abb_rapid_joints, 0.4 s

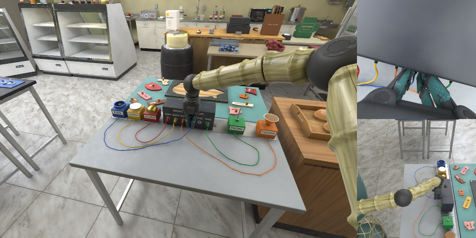R joints 115 4 52 80 -56 -63 56, 802 131 65, 0 0 -100, 5 -100 0, 13. Torso joints 594. Camera 134 22 616, 76 20 -61, 26 -97 0
MoveAbsJ [114.6,3.8,52.1,79.9,-55.5,-63.1,56.4], vmax, fine, tool0;
g_MoveTo 13.4;
Set_torso [594.2];

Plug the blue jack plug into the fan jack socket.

MoveAbsJ [114.6,3.8,52.0,80.1,-55.5,-63.0,56.4], vmax, fine, tool0;
g_MoveTo 29.6;
